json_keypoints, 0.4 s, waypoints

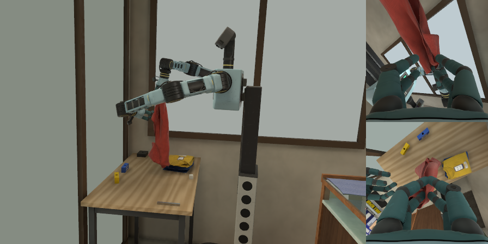R 457 39 1302, 14 2 -99, -36 -93 -7, 0, tips 18 -2 131, 19 7 133, -19 7 132, -19 -9 133. L 488 168 1234, -26 -95 -15, 83 -30 47, 30, tips 19 23 131, 19 -23 131, -19 -23 131, -19 23 131. Base. Camera -109 1709 1450, 24 -96 -16, -97 -25 4
{"right": {"points": [439.8, 36.6, 1420.4, 460.5, 48.1, 1302.3, 453.3, 29.4, 1301.0], "thumb": [18.3, -2.2, 131.2], "index": [18.6, 6.8, 132.9], "middle": [-18.6, 7.4, 132.0], "ring": [-18.6, -8.6, 133.1]}, "left": {"points": [519.1, 282.4, 1251.8, 508.8, 160.4, 1245.5, 467.4, 175.4, 1222.2], "thumb": [18.9, 23.3, 131.3], "index": [18.6, -22.8, 131.0], "middle": [-18.6, -22.9, 130.9], "ring": [-18.6, 22.8, 131.0]}, "base": [0.0, 0.0, 0.000]}

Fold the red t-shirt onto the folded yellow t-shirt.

{"right": {"points": [431.6, 40.3, 1420.8, 451.8, 52.1, 1302.7, 445.2, 33.2, 1301.4], "thumb": [18.4, 23.7, 113.4], "index": [18.6, -32.9, 101.1], "middle": [-18.6, -31.5, 102.5], "ring": [-18.6, 33.2, 101.1]}, "left": {"points": [535.4, 262.6, 1253.7, 512.0, 142.5, 1247.1, 466.7, 162.1, 1239.2], "thumb": [18.9, 23.5, 131.7], "index": [18.6, -23.3, 131.4], "middle": [-18.6, -22.7, 131.3], "ring": [-18.6, 23.3, 131.4]}, "base": [-0.1, 0.0, 0.000]}
